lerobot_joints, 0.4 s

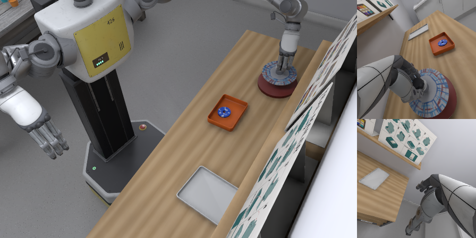R joints 58 116 -27 109 -71 77 -157, 443 -409 497, 0 0 -100, 100 0 0, 104, tips 9 -10 133, 25 112 135, 7 113 135, -11 113 131. L joints 38 84 -43 84 122 -63 -63, 576 544 126, -1 0 -100, -49 87 1, 32, tips 15 -28 134, 25 -76 136, 6 -76 136, -11 -69 132. Torso joints 728. Base. Camera 1070 -522 1187, -46 41 -78, 73 68 -7
{"right_j1.pos": 57.5, "right_j2.pos": 116.1, "right_j3.pos": -27.1, "right_j4.pos": 109.4, "right_j5.pos": -70.9, "right_j6.pos": 76.7, "right_j7.pos": -156.8, "right_grip.pos": 100, "right_thumb_x.pos": 8.8, "right_thumb_y.pos": -10.0, "right_thumb_z.pos": 133.1, "right_index_x.pos": 24.9, "right_index_y.pos": 112.2, "right_index_z.pos": 134.9, "right_middle_x.pos": 6.5, "right_middle_y.pos": 112.7, "right_middle_z.pos": 135.3, "right_ring_x.pos": -11.4, "right_ring_y.pos": 113.1, "right_ring_z.pos": 131.3, "left_j1.pos": 38.2, "left_j2.pos": 84.3, "left_j3.pos": -43.3, "left_j4.pos": 83.5, "left_j5.pos": 122.3, "left_j6.pos": -63.4, "left_j7.pos": -63.1, "left_grip.pos": 31, "left_thumb_x.pos": 14.8, "left_thumb_y.pos": -27.6, "left_thumb_z.pos": 133.5, "left_index_x.pos": 25.5, "left_index_y.pos": -75.6, "left_index_z.pos": 136.0, "left_middle_x.pos": 6.1, "left_middle_y.pos": -76.1, "left_middle_z.pos": 136.0, "left_ring_x.pos": -10.9, "left_ring_y.pos": -69.5, "left_ring_z.pos": 131.6, "t1.pos": 727.9, "forward.pos": 0.0, "left.pos": 0.0, "turn_left.pos": 0.0}

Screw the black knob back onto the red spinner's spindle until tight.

{"right_j1.pos": 57.3, "right_j2.pos": 116.0, "right_j3.pos": -27.1, "right_j4.pos": 109.5, "right_j5.pos": -71.1, "right_j6.pos": 76.6, "right_j7.pos": -156.7, "right_grip.pos": 100, "right_thumb_x.pos": 8.8, "right_thumb_y.pos": -9.9, "right_thumb_z.pos": 133.1, "right_index_x.pos": 24.9, "right_index_y.pos": 112.2, "right_index_z.pos": 134.9, "right_middle_x.pos": 6.5, "right_middle_y.pos": 112.7, "right_middle_z.pos": 135.4, "right_ring_x.pos": -11.4, "right_ring_y.pos": 113.0, "right_ring_z.pos": 131.4, "left_j1.pos": 34.1, "left_j2.pos": 95.0, "left_j3.pos": -53.9, "left_j4.pos": 105.2, "left_j5.pos": 91.5, "left_j6.pos": -30.7, "left_j7.pos": -0.3, "left_grip.pos": 38, "left_thumb_x.pos": 13.9, "left_thumb_y.pos": -23.4, "left_thumb_z.pos": 133.5, "left_index_x.pos": 24.4, "left_index_y.pos": -78.9, "left_index_z.pos": 135.3, "left_middle_x.pos": 6.1, "left_middle_y.pos": -79.0, "left_middle_z.pos": 134.8, "left_ring_x.pos": -10.9, "left_ring_y.pos": -79.2, "left_ring_z.pos": 131.7, "t1.pos": 728.3, "forward.pos": -0.1, "left.pos": 0.0, "turn_left.pos": 0.0}
